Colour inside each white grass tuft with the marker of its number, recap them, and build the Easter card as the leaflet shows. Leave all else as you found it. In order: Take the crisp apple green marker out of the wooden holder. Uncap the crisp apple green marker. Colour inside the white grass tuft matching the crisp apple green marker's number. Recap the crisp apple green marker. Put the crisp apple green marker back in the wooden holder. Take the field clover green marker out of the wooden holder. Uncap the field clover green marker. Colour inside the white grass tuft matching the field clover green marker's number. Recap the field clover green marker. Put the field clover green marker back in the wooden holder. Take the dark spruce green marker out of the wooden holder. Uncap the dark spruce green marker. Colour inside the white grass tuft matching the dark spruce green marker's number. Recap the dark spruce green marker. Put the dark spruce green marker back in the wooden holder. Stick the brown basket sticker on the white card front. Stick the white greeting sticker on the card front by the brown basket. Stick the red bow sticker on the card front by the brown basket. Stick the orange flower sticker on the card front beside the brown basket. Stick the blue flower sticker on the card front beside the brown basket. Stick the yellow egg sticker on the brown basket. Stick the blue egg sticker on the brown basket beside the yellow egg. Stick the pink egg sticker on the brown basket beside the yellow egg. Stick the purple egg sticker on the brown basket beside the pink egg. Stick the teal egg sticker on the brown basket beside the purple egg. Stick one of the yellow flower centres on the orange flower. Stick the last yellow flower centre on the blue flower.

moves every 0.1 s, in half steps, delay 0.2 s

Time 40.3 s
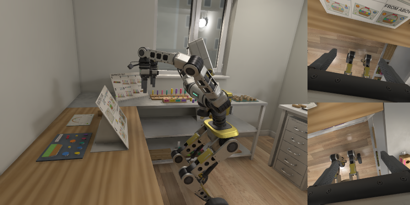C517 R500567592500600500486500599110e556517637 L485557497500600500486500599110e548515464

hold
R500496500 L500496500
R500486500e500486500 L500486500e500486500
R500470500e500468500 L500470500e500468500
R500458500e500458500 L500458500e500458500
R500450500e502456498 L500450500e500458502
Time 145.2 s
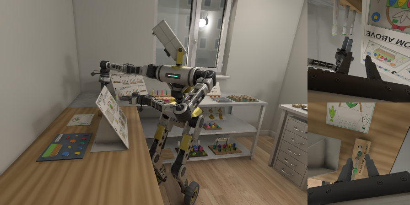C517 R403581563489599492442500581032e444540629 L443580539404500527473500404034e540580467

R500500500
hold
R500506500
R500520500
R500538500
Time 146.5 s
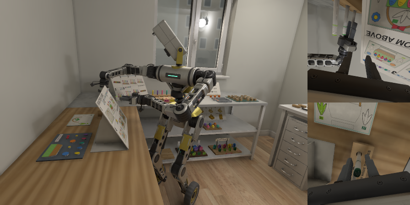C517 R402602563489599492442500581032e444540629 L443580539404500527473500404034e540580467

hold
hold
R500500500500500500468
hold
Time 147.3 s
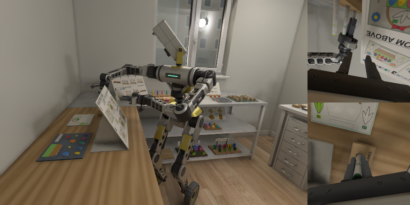C517 R402604563489599492442500581013e444540629 L443580539404500527473500404034e540580467

R500490500
R500478500
R500458500
R500440500
R506426497500498500500
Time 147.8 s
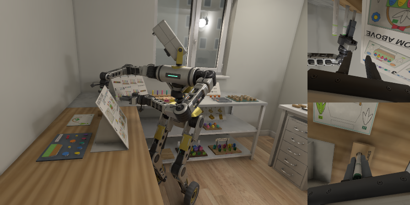C517 R402599563489599492442500581013e444540630 L443580539404500527473500404034e540580467

R511416492500494502500
R526414484501486504500
R541414476499478506500
R555418471499472506500
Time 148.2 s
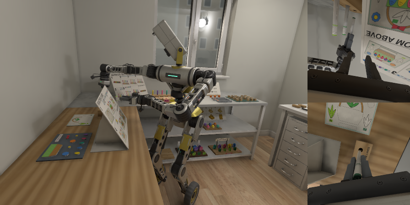C517 R405582561488599491438499578013e444540629 L443580539404500527473500404034e540580467

R564420467499470506500
R572426464501468504500
R578434461500468502500
R581444457502466500500
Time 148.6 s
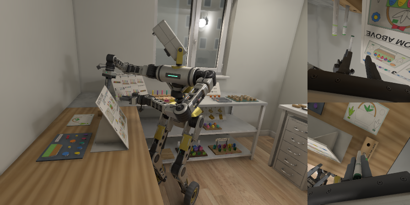C517 R418564554485598487422496562013e441538626 L443580539404500527473500404034e540580467

R586456452501466496500
R586470448503466494500e471464449
R580482449503468492500e473460449
R563498457503474492500
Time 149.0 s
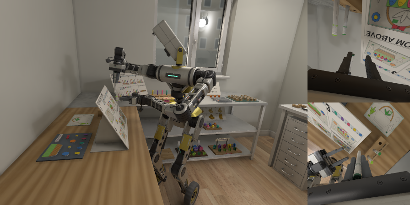C517 R437554544490598486409497541013e435531617 L443580539404500527473500404034e540580467

R542516470503482494500
R520522483
R507520493500498498500
hold
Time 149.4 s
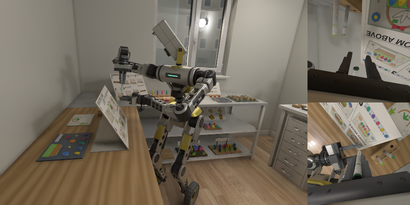C517 R446556537496599487404500528013e432527610 L443580539404500527473500404034e541579467

R500504500
hold
hold
R498508500
R498516502
